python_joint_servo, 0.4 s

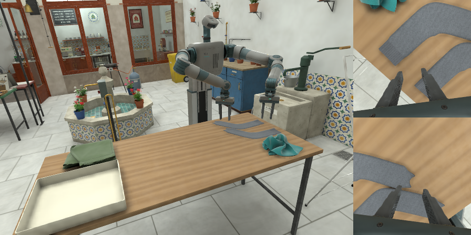R joints 90 29 -118 108 -101 62 -46, 550 -128 93, 3 2 -100, -79 -61 -3, 55. L joints 79 26 -99 77 85 -74 15, 682 148 90, -2 -3 -100, -61 -79 4, 48. Torso joints 791. Base. Camera 1775 -960 728, -87 31 -39, 37 93 -7
right.servo_j([1.572, 0.505, -2.067, 1.877, -1.761, 1.076, -0.804])
right.gripper.move(0.055)
left.servo_j([1.376, 0.447, -1.720, 1.345, 1.477, -1.289, 0.269])
left.gripper.move(0.048)
torso.move(0.791)
base.move(0.000, 0.000, 0.000)

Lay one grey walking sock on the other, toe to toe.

right.servo_j([1.545, 0.493, -2.059, 1.826, -1.773, 1.060, -0.752])
left.servo_j([1.357, 0.382, -1.696, 1.114, 1.511, -1.272, 0.458])
torso.move(0.788)
